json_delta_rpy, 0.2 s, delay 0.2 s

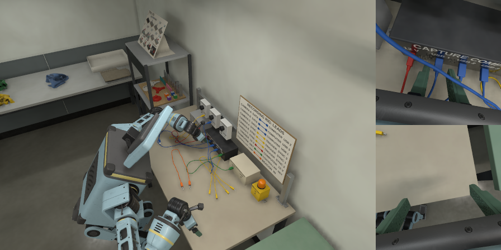R 385 -372 148, 33 9 -94, 26 -97 0, 110. L 628 295 64, 59 16 -79, 25 -97 -1, 31. Base. Camera 270 -1028 1310, 13 77 -63, 98 -20 -4

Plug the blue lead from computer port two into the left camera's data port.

{"left": {"position": {"x": -4.6, "y": -1.9, "z": 5.0}}}
